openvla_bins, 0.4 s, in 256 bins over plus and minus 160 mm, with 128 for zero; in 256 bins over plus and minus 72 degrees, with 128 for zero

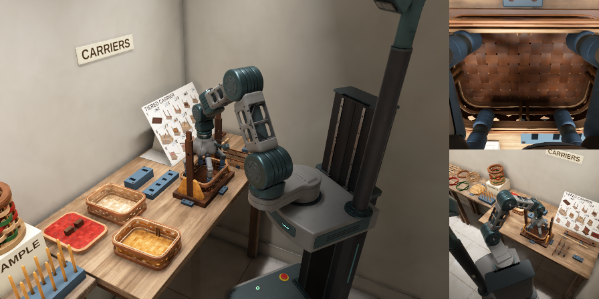R -81 86 1416, -2 87 49, -95 14 -28, 122, tips 0 -71 158, 71 0 158, 0 70 158, -70 0 158. Base. Camera 1646, 2 -87 -49

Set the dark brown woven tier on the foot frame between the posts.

127 133 131 128 128 128 255 128 142 132 115 128 132 128 113 132 144 128 133 128 128 128
